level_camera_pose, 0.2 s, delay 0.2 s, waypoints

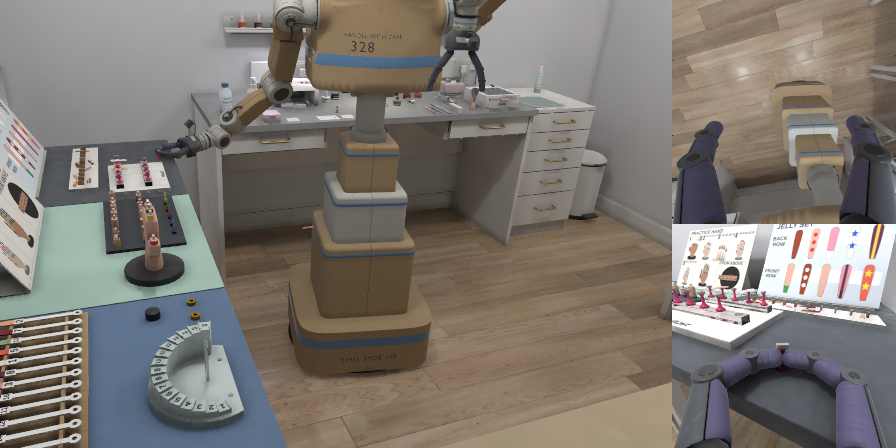R -544 636 1796, -71 6 -70, -70 0 72, 0, tips 0 -10 130, 0 6 130. L 342 325 1576, 0 100 0, -99 0 -17, 126, tips 0 75 146, 0 -74 147. Base. Camera 1412, 2 43 90, 100 -5 0
R364659699429506430430500572000t500500500i500500500 L585581644500600500401500483126t500500500i500500500 B500500500

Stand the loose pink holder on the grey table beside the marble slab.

R364659699429507429429499571007t500495500i500505500
